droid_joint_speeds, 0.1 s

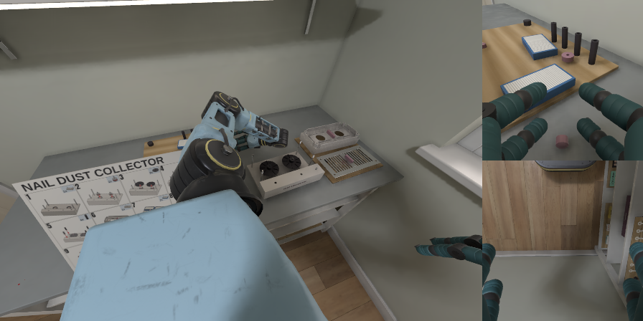R joints 108 22 -87 99 108 -97 -12, 411 -21 275, 0 0 -100, 0 100 0, 112, tips 19 -66 131, 19 66 131, -19 66 131, -19 -66 131. L joints 53 76 -91 77 52 -115 -121, 222 644 58, -76 57 -31, 60 80 0, 27, tips 19 21 131, 19 -21 131, -19 -22 131, -19 22 132. Torso joints 700. Base. Head 72 49. Camera 77 77 578, 20 63 -75, 95 -30 0

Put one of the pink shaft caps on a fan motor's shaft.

[0.00, 0.00, 0.00, 0.00, 0.00, 0.00, 0.00, 0.00, 0.000, 0.000, 0.000, 0.000, 0.000, 0.000, 0.000, 0.000, 0.000, 0.000, 0.000, 0.000, -0.06, -0.12, -0.02, -0.16, 0.02, 0.09, 0.03, 0.77, 0.000, 0.000, 0.000, 0.000, 0.000, 0.000, 0.000, 0.000, 0.000, 0.000, 0.000, 0.000, -0.001, 0.000, 0.000, 0.00, 0.00, 0.00]
